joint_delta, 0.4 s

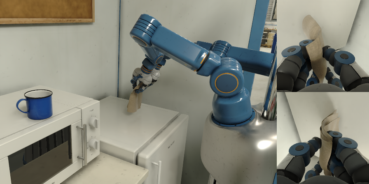R joints -48 94 -58 31 -116 -55 -25, 594 301 1035, 25 43 -87, -66 -57 -48, 1, tips 0 -13 118, 15 12 120, -15 11 121. L joints 57 46 55 109 76 -53 100, 535 360 1034, 43 26 -86, 57 66 48, 0, tips 0 8 116, 15 -16 118, -15 -15 118. Torso joints 286. Camera -715 722 1426, 91 -27 -31, -27 -96 5

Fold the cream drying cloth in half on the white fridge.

R499502502505502505496499t500522484i500484491m500482490 L500504497500496503503499t500485488i500514492m500514492
